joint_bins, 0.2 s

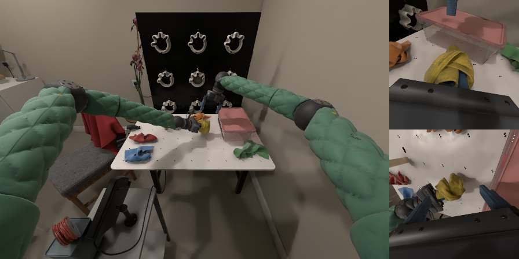R joints 86 21 -86 58 -74 86 19, 990 -67 176, -15 33 -93, 27 -90 -36, 110. L joints 96 26 -128 86 -112 -14 22, 940 -37 81, 42 -82 -38, -90 -42 -9, 5. Torso joints 643. Base. Head 2 36. Camera 155 3 636, 80 3 -60, 4 -100 0

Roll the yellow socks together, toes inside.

122 125 132 120 131 128 101 255 133 122 116 124 128 122 147 15 128 128 128 128 128 128
